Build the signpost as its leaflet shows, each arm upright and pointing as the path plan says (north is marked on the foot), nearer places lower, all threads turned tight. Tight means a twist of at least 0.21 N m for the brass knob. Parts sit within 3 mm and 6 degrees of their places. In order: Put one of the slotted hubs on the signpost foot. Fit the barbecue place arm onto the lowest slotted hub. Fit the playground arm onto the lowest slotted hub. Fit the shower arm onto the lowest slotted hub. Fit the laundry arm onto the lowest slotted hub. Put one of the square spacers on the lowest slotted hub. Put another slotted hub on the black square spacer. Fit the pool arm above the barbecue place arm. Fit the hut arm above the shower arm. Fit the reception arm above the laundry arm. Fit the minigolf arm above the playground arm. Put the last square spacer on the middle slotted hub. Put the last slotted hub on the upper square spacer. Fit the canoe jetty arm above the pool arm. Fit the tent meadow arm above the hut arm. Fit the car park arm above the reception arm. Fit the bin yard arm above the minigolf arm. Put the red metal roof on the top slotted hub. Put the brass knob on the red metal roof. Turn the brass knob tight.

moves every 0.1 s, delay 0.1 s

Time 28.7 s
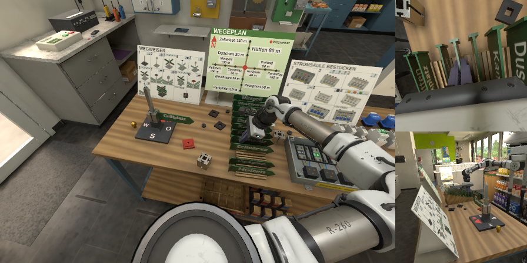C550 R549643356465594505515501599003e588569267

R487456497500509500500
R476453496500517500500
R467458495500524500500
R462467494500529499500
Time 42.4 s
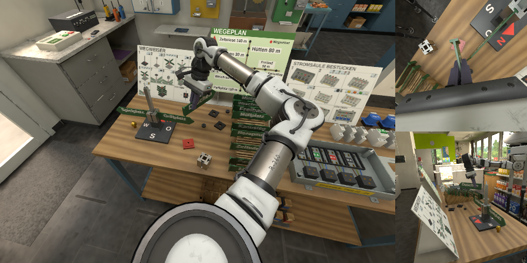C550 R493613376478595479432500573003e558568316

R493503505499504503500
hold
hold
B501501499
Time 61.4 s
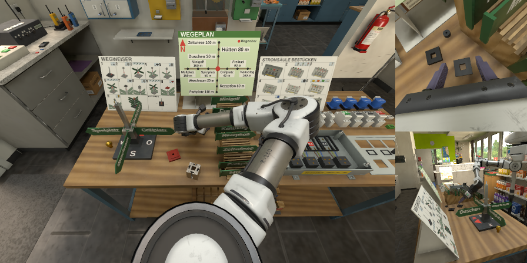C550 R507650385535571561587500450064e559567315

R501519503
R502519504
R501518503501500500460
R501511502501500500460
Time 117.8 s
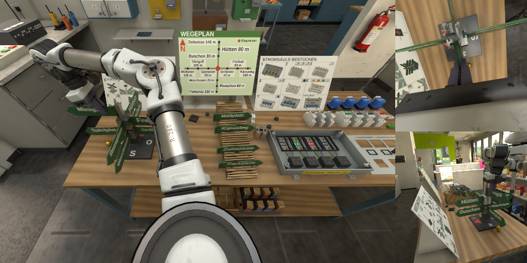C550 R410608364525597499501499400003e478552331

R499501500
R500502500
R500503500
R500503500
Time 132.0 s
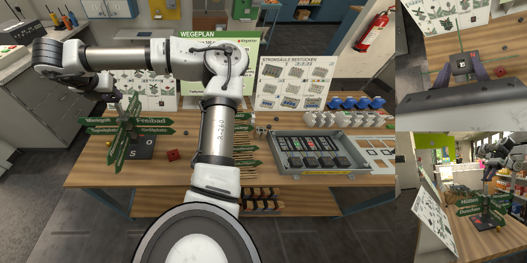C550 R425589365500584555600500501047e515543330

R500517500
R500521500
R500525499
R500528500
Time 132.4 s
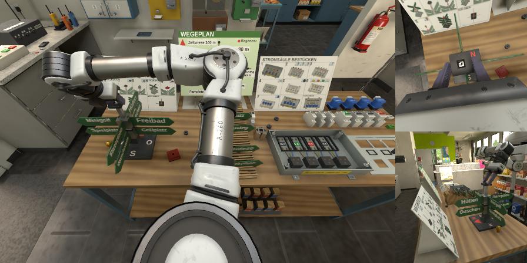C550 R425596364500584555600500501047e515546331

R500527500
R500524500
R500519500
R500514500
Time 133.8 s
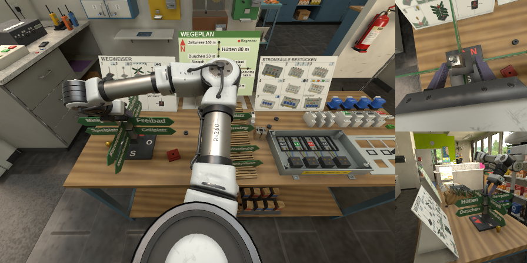C550 R425612364500584555600500501061e514553333

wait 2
R500493496
R501486491
R504474483
R509467477500498500503
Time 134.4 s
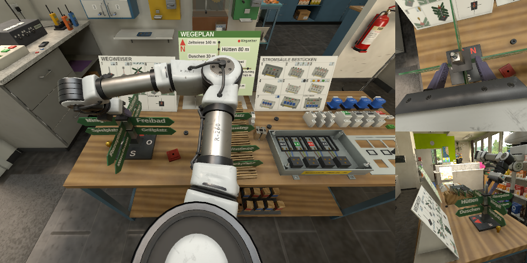C550 R425608362500584555600500501061e515552333

R521468477500495500500
R534476482499492500500
R549488490499488499500e561505481
R558498496499486499500
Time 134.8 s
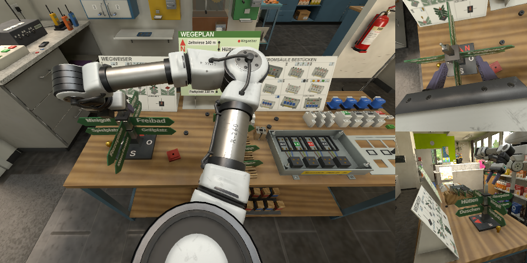C550 R435596353495584554600500510064e525545328

R563505500498485499500
R564508501498485499500
R564510501497485499500
R564511502497486499500
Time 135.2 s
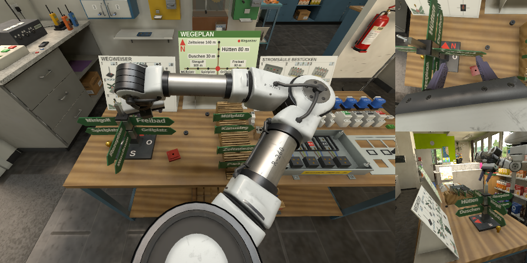C550 R461598353484585551595500531064e556554314

R564510502496486498500
R564511502496486498500
R563511502496487497500
R563511503496487497500e525528452
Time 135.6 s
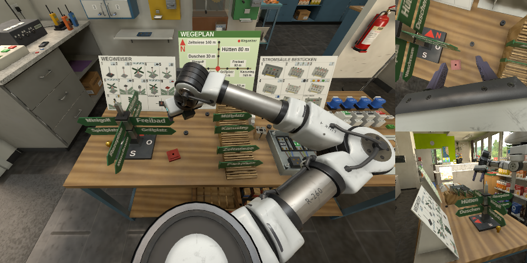C550 R487602353476587542587500550064e578567291

R563512504495486497500e518527459
R563514506495485497500
R562515508496485496500
R561518509496484495500
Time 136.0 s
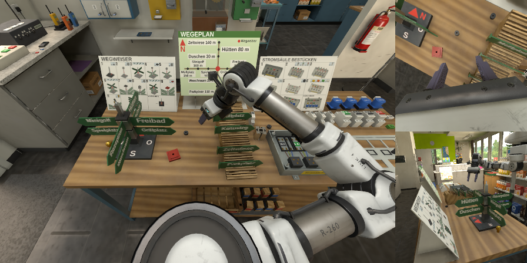C550 R513607355471590532575501566064e586578273

R559518511496484495500
R559519513496483494500
R558521515496483494500
R557522517496483494500
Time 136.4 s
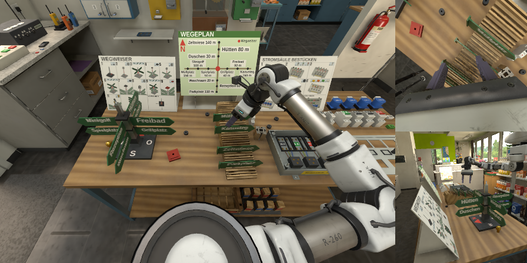C550 R538615360471594520557500582064e588582268

R555523519496482493500
R555524520497482493500
R553526520498482493500
R552529520499483493500
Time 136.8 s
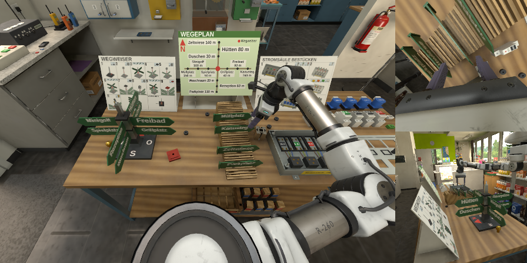C550 R562625368475597508535501594064e586583274

R546532518499485493500
R538534516499488494500
R523529511500492496500
R510521506500496498500
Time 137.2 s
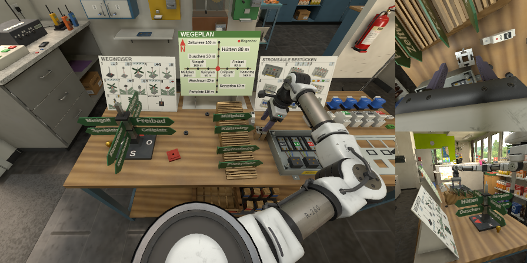C550 R578637374481598503517501599064e583584282

R503510503
R501503501
hold
hold
R497506501
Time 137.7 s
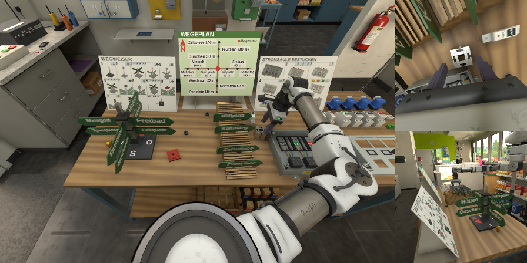C550 R581642375482598502513500599064e582586284

R496513502501499500500
R496522502
R498527501
R498528500
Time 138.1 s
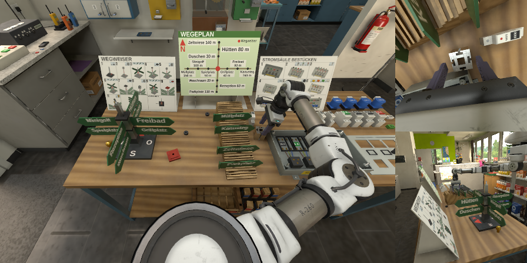C550 R580647376482598503512499599064e581589284

R499525500500500500460
R499516500500500500460
R500507500500501500460
R500502500
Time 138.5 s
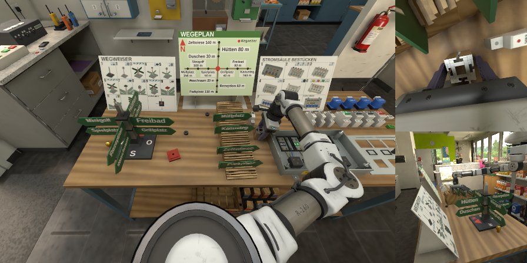C550 R579657376482598503512500599064e580593285

R500501500500500500460
R500500500500500500490
R500500500500500500490
R500500500500500500490
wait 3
R500493500e500501500
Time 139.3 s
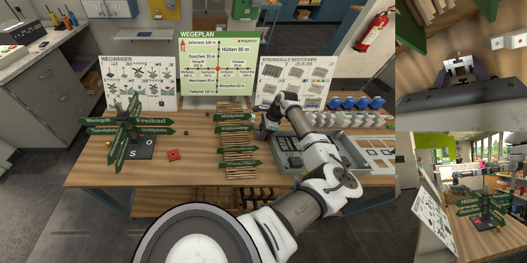C550 R579658376482598503513500599048e580594285

R500483500
R501465499500498501500
R501449497500496503500
R501439495501493505500
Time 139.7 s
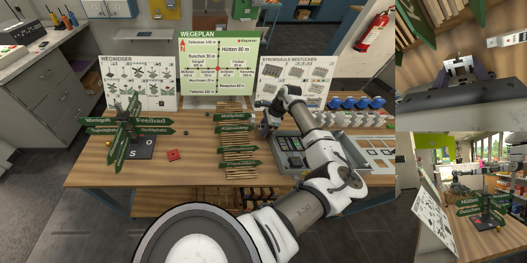C550 R579648375481598502511500599048e581591284

R500436493500490507500
R500435491499487510500
R498436490499485511500
R494438490499484511500e495460508
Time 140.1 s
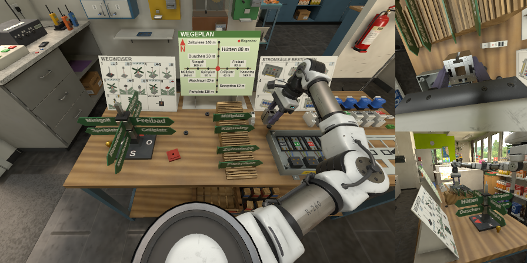C550 R580622372470595499496500600048e582580285

R486441491498483511500e491450509
R472447495498482509500e487449511
R459456499498482507500e484457513
R448467503498483504500e484469514
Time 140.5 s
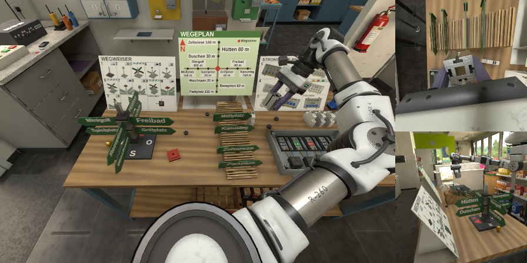C550 R571599369459590488471500596048e579562289

R442476505499485503500e485479516
R437484507499486502500
R437489509500487501500
R436494510500488500500
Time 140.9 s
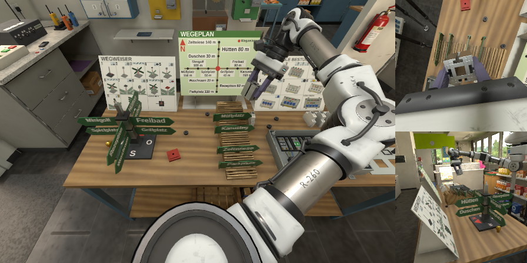C550 R550590371459589478453500588048e572552295

R436497510501490499500
R436498510501490499500
R436498510501489499500e473495527
R436498509501488498500e469493527
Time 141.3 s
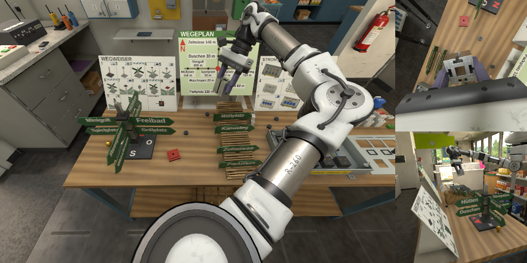C550 R520588376465589472438500578048e564551305

R436498508502488498500
R437497507503488498500
R437497506503487498500
R437497504503486498500
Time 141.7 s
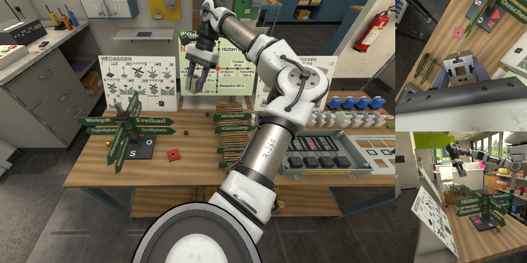C550 R494587379473591469425500566048e551549316

R437497502504485498500
R438496500505484498500e455493519
R439496498505483497500e452492516
R440495497506482497500e451493513
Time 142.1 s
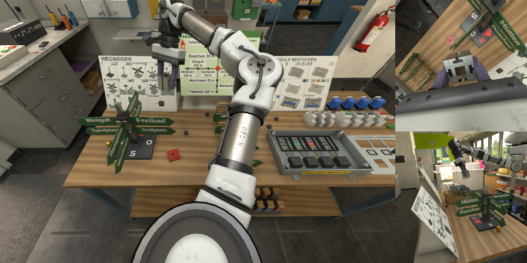C550 R468587380484594469412500547048e533547326

R440496495507481498500e453495510
R441495493508480498500
R442495491508480498500
R445495489507481499500
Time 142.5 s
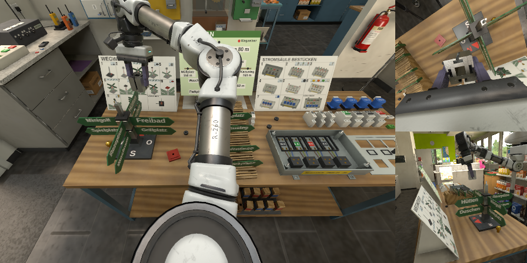C550 R443585378495597476402500521048e512545331

R451496488506484500500
R466498488504489500500
R481499489503493500500
R493500493
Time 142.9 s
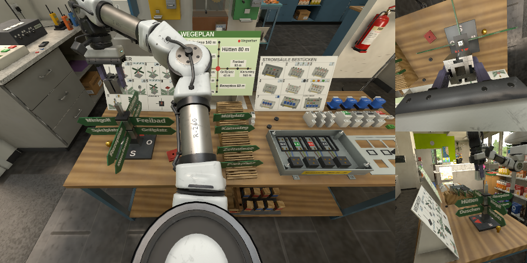C550 R425584373501599483400501501048e497544331

hold
hold
hold
R500500494
R501500487499500500500
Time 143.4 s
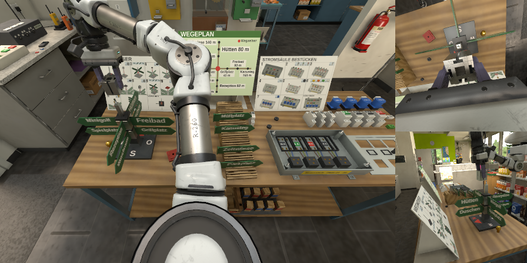C550 R424584372501599484400500499048e496544331

R501501482
R501501481
R501504486499500500500
R500506494
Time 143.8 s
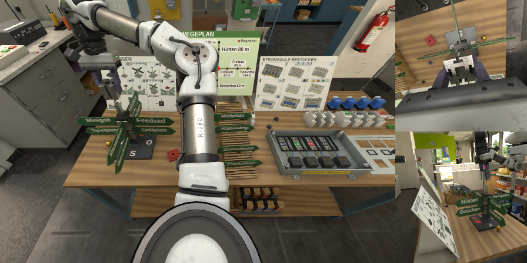C550 R424585366501599483400500499048e501543331

R500510498
R500512499
R500514500e503504501
R500515501e503504501
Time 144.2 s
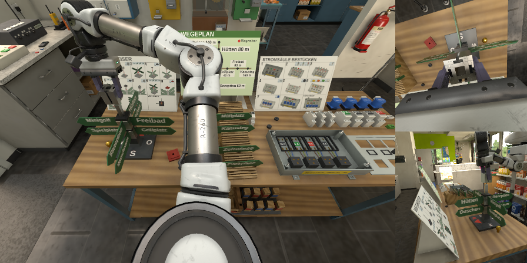C550 R424588364500598482400500499048e502545331

R500518500e504506502
R500520500e505508502
R500521500
R500521500
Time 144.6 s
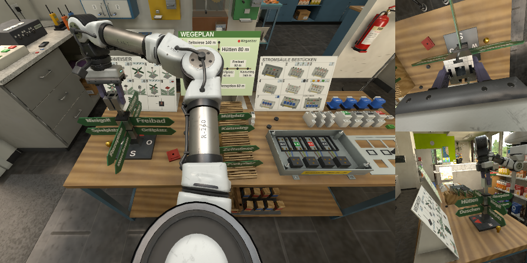C550 R424597364500598482400500499048e503547332

R500519500
R500517500
R500514500
R500510500
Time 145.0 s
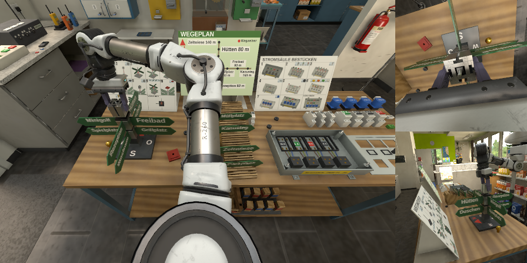C550 R424605364500598482400500499048e505551334

R500505500
R500503500500500500500
hold
hold
R500500500
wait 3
R500499500
hold
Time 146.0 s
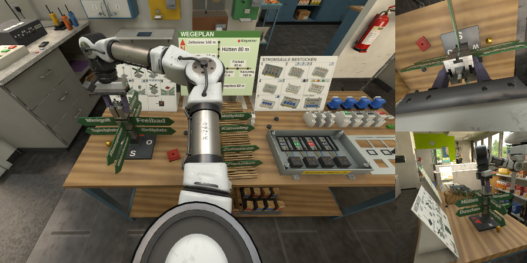C550 R424607364500598482400500499048e505552334

hold
hold
R500500500500500500513
hold
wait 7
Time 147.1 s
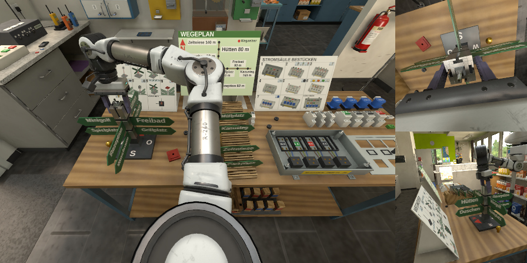C550 R424607364500598482400500499061e505552334

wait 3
R500495501
R500488502
R500476505
R502468508501502500500
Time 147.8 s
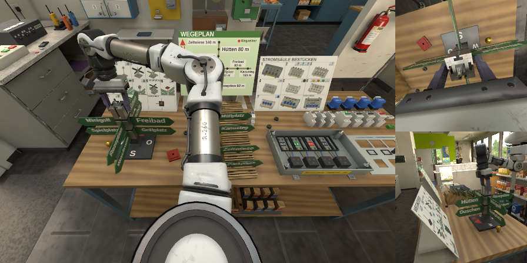C550 R425604364500598482400500499061e505551334

R509470516504510500500
R519480522507518499460
R532491522507523499460
R541499517506526499460
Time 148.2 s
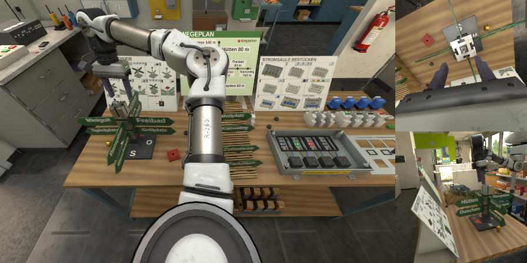C550 R430593372498599489401500516061e506545332

R548504511504527499500e545498491
R552508507502527499470e547505491
R553511504500526500500e548506488
R554513501499524500500
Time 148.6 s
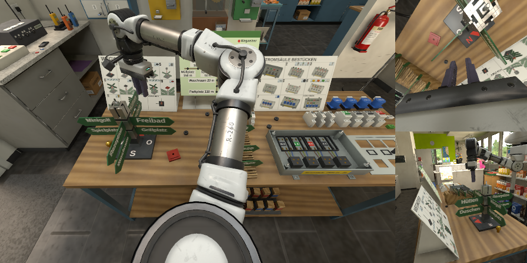C550 R447595376497600495413500549021e523544328

R555515499499523501500
R556517498499522501500
R556519497499520502500
R556520495498519502500
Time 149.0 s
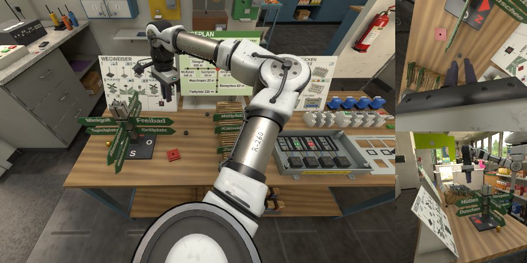C550 R470601375494600495434499575015e543546320

R556521494498519502500
R556522494498518502500
R556523494498517503500
R556523493498517504500
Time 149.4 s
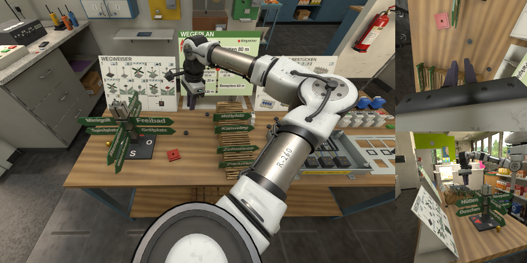C550 R496611372488599495460500592015e560550309

R556524493499517504500
R555525493499516503500e528511466
R550525494499515503500
R543524496499513502500
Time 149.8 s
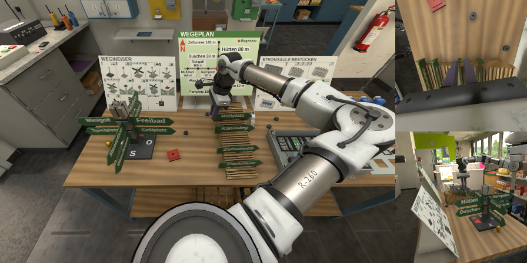C550 R516619370482598497480500598015e574556295

R530521497500508501500
R516516498500504501500
R506508499
R502502500500501500500
